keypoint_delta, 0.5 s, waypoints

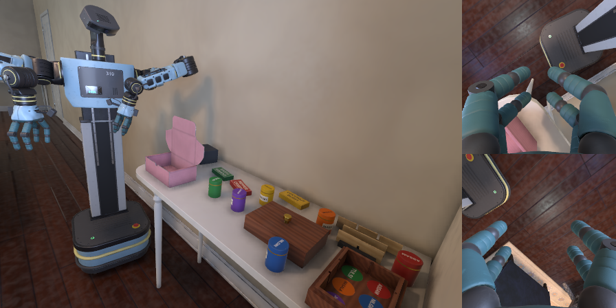R -681 285 769, 0 100 0, 11 0 -99, 76, tips 19 -46 131, 19 46 131, -19 46 131, -19 -46 131. L -502 288 1049, -30 95 -6, -18 0 98, 20, tips 19 18 131, 19 -18 131, -19 -18 131, -19 18 131. Base. Camera 1217, 3 32 95, 100 -10 0

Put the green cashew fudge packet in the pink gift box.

R500500499499500506500501497t500500500i500500500m500500500r500500500 L500500499499500506501500497t500500500i500500500m500500500r500500500 B538428616
